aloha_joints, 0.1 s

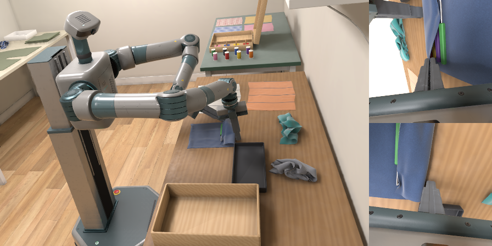R joints 95 20 -105 83 89 -74 -27, 709 -80 20, 14 -1 -99, 99 1 14, 0. L joints 93 22 -116 126 24 -87 28, 639 49 46, 82 -5 -58, -58 -2 -82, 2. Torso joints 604. Base. Camera 711 -1421 895, -15 85 -50, 99 10 -13
[1.623, 0.379, -2.018, 2.199, 0.418, -1.524, 0.485, 0.01, 1.659, 0.340, -1.831, 1.443, 1.547, -1.294, -0.469, 0.00, 0.604, 0.000, 0.000, 0.000]

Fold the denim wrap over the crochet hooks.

[1.621, 0.380, -2.020, 2.203, 0.414, -1.530, 0.488, 0.00, 1.661, 0.343, -1.830, 1.452, 1.548, -1.296, -0.463, 0.00, 0.604, 0.000, 0.000, 0.000]
